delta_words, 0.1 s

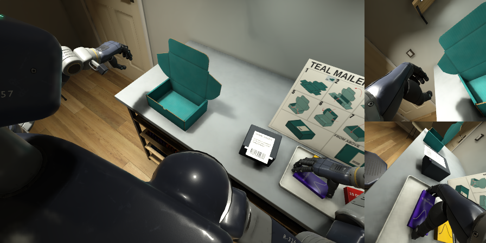R 439 668 220, 0 100 0, -66 0 75, 96, tips 15 -17 121, 21 108 123, 4 109 124, -13 106 121, -28 105 102. L -246 466 656, 27 87 42, -47 50 -73, 28, tips 15 -25 124, 21 -68 126, 4 -68 125, -12 -69 121, -28 -71 109. Base. Camera 1505, -2 80 59, 100 3 0

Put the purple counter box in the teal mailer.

R right 1 down 1 near 1 tipaway 0 close 2t500502500i500501499m500495501r500500501l500498501 L right 0 open 1t500500500i500500500m500499500r500500500l500499500 B500500500
